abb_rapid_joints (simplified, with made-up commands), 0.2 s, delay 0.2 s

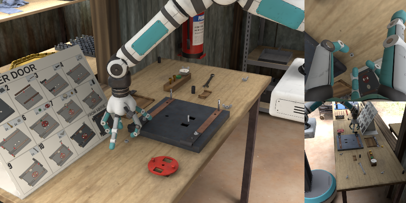R joints -26 57 75 0 48 28, 638 288 56, 0 0 -100, 100 -3 0, 61, tips 0 -39 141, 110 -35 132, 22 31 141, -22 31 141, -113 -37 129. Torso joints 788. Base. Camera -25 1143 704, 48 -76 -44, -85 -52 -3
MoveAbsJ [-26.4,57.2,75.1,0.0,47.7,28.0], v10, fine, tool0;
g_MoveTo 60.9;
Set_thumb [0.0,-38.7,140.9];
Set_index [109.8,-35.3,132.1];
Set_middle [22.5,31.1,140.6];
Set_ring [-22.4,31.1,140.7];
Set_little [-112.5,-36.6,129.2];
Set_torso [787.9];
Set_base [0.0,0.0,0.0];

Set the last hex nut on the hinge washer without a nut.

MoveAbsJ [-28.0,58.4,73.1,-0.1,48.3,63.4], v60, fine, tool0;
g_MoveTo 73.2;
Set_thumb [0.0,-44.3,146.4];
Set_index [113.7,-37.0,127.9];
Set_middle [26.2,36.3,146.5];
Set_ring [-26.1,36.4,146.3];
Set_little [-112.6,-36.5,129.1];
